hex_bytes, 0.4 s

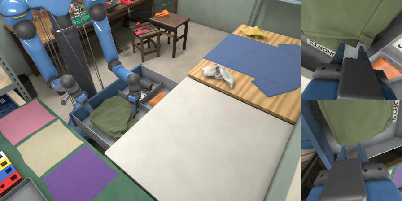R -411 900 801, 32 94 -9, 71 -30 -64, 36. L -131 973 859, -2 98 -20, 33 19 92, 44. Base. Camera 1047, -2 72 69, 100 3 0

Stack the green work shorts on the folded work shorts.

8008008008008008009D480480D81D80B7F787488A800800800
